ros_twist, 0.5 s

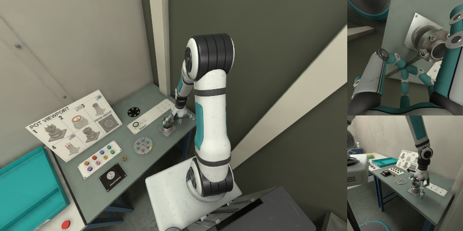R 494 -89 115, 5 4 -100, 98 -20 4, 8, tips 0 -13 131, 111 -36 130, 7 10 133, -8 9 132, -112 -37 130. Camera 10 156 885, 55 -24 -80, -40 -92 0

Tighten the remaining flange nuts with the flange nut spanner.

twist: {linear: {x: -0.013, y: 0.003, z: -0.002}, angular: {x: 0.00, y: 0.00, z: -0.27}}
gripper: {position: 0.000}
thumb: {thumb_x: 0.000, thumb_y: 0.000, thumb_z: 0.000}
index: {index_x: 0.000, index_y: 0.000, index_z: 0.000}
middle: {middle_x: 0.000, middle_y: 0.000, middle_z: 0.000}
ring: {ring_x: 0.000, ring_y: 0.000, ring_z: 0.000}
little: {little_x: 0.000, little_y: 0.000, little_z: 0.000}
